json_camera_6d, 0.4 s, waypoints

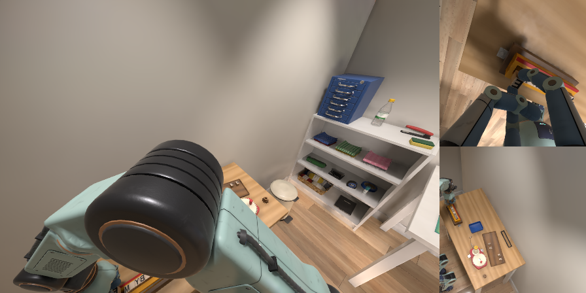R -319 432 431, 1 82 57, 84 -32 44, 28, tips 0 29 102, 17 9 149, -16 9 149. Base. Camera 706, 0 -82 -57
{"arm": {"position": [-0.319, 0.432, 0.431], "rotation": [-0.547, -0.475, 0.689, 0.837, -0.321, 0.444], "gripper": 0.028, "thumb": [0.000, 0.029, 0.102], "index": [0.017, 0.009, 0.149], "middle": [-0.016, 0.009, 0.149]}, "base": [0.000, 0.000, 0.000]}

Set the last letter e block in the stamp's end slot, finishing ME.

{"arm": {"position": [-0.318, 0.434, 0.434], "rotation": [-0.547, -0.475, 0.690, 0.837, -0.317, 0.445], "gripper": 0.013, "thumb": [0.000, 0.029, 0.102], "index": [0.013, 0.008, 0.147], "middle": [-0.012, 0.008, 0.148]}, "base": [0.000, 0.000, 0.000]}
